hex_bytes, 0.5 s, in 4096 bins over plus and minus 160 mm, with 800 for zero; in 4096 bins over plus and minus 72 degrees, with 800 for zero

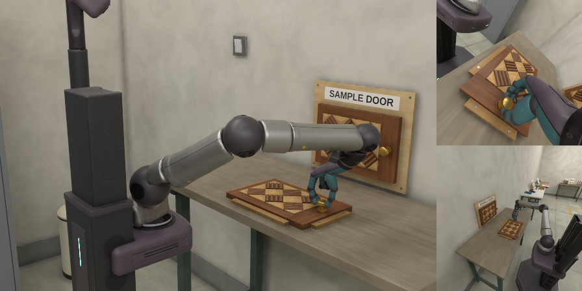R 301 525 1347, 0 100 0, -69 0 72, 23, tips 15 28 124, 23 67 125, 6 66 124, -10 40 65, -21 39 58. Base. Camera 1377, 0 26 97, 100 0 0

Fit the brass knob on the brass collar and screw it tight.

8027FC7FA7F87FEE06ED48058177FB8017ED7FA7F87EF8058018007D07FB7FD7EE800800800
